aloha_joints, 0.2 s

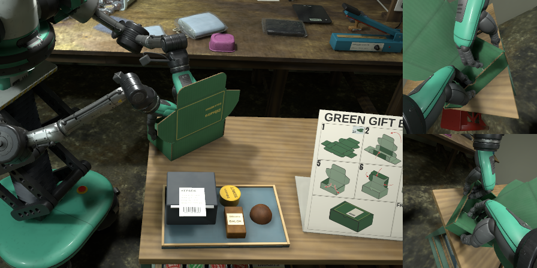R joints 59 20 -44 91 58 -79 -15, 548 3 867, -1 -2 -100, 46 89 -2, 50, tips 15 14 125, 21 78 125, 4 80 125, -12 78 122, -27 81 110. L joints 50 31 -34 101 49 -81 1, 558 109 859, -3 3 -100, -78 62 5, 0, tips 16 -41 123, 21 -53 126, 5 -51 124, -12 -48 121, -28 -49 109. Torso joints 203. Base. Camera 976 -828 1639, -27 72 -64, 92 39 6
[0.869, 0.538, -0.599, 1.765, 0.853, -1.415, 0.011, 0.00, 0.016, -0.041, 0.123, 0.021, -0.053, 0.126, 0.005, -0.051, 0.124, -0.012, -0.048, 0.121, -0.028, -0.049, 0.109, 1.038, 0.348, -0.775, 1.588, 1.018, -1.375, -0.267, 0.52, 0.015, 0.014, 0.125, 0.021, 0.078, 0.125, 0.004, 0.080, 0.125, -0.012, 0.078, 0.122, -0.027, 0.081, 0.110, 0.203, 0.000, 0.000, 0.000]

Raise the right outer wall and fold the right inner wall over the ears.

[0.858, 0.535, -0.609, 1.747, 0.849, -1.404, 0.003, 0.00, 0.020, -0.073, 0.105, 0.019, -0.032, 0.115, 0.005, -0.045, 0.121, -0.012, -0.045, 0.119, -0.028, -0.049, 0.109, 1.024, 0.358, -0.769, 1.584, 1.023, -1.358, -0.285, 0.50, 0.016, 0.014, 0.125, 0.021, 0.077, 0.125, 0.003, 0.080, 0.125, -0.012, 0.073, 0.122, -0.027, 0.079, 0.110, 0.203, 0.000, 0.000, 0.000]
